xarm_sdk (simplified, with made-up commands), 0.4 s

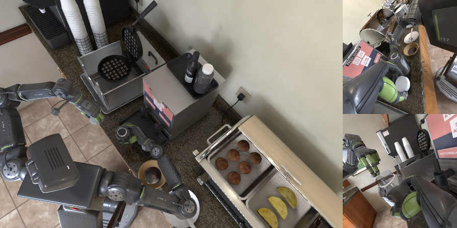R 309 -145 199, -15 92 -35, 95 24 22, 57, tips 16 10 124, 22 80 125, 4 83 125, -13 85 122, -28 82 109. L 335 -13 289, 0 0 -100, 21 98 0, 40, tips 15 -18 124, 24 -73 125, 7 -73 125, -10 -42 57, -22 -41 52. Camera -59 -375 1285, 45 -1 -90, 15 -98 9
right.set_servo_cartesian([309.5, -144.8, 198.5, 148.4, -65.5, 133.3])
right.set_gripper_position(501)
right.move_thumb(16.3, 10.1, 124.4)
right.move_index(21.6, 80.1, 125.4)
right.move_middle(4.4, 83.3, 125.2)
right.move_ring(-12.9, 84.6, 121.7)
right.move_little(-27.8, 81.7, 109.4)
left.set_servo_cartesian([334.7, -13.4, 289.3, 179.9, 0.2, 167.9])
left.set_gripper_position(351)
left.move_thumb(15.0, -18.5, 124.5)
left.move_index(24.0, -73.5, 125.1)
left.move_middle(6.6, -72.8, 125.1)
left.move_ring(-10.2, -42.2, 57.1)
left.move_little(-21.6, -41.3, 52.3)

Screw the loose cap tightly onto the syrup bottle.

right.set_servo_cartesian([330.1, -103.8, 182.8, 140.1, -69.2, 137.3])
right.set_gripper_position(371)
right.move_thumb(18.4, 56.7, 110.3)
right.move_index(20.8, 54.2, 120.3)
right.move_middle(4.7, 68.8, 122.1)
right.move_ring(-12.7, 79.0, 121.4)
right.move_little(-27.2, 80.0, 109.5)
left.set_servo_cartesian([334.2, -13.6, 289.3, 180.0, 0.3, 167.9])
left.set_gripper_position(220)
left.move_thumb(15.8, -25.7, 123.4)
left.move_index(23.0, -68.6, 124.5)
left.move_middle(6.5, -70.4, 124.1)
left.move_ring(-10.6, -41.8, 57.6)
left.move_little(-21.0, -41.2, 52.3)
